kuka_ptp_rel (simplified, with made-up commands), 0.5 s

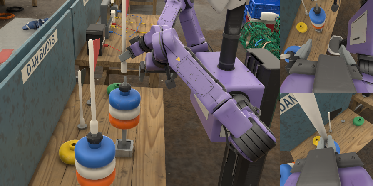R joints 162 20 60 116 -39 -113 149, 442 -133 493, 60 -51 -61, -64 -77 0, 13. L joints 141 66 83 110 3 -106 0, 353 162 546, -2 -63 -78, -100 3 0, 94. Torso joints 668. Base. Camera 541 1134 1027, -12 -87 -48, -99 12 3

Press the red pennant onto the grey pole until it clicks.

R: PTP_REL {A1 -0.08, A2 -1.20, A3 0.10, A4 0.32, A5 -0.18, A6 0.97, A7 0.49}
R: GRIP(0.7)
L: PTP_REL {A1 0.00, A2 0.15, A3 -0.01, A4 0.03, A5 0.04, A6 -0.08, A7 -0.03}
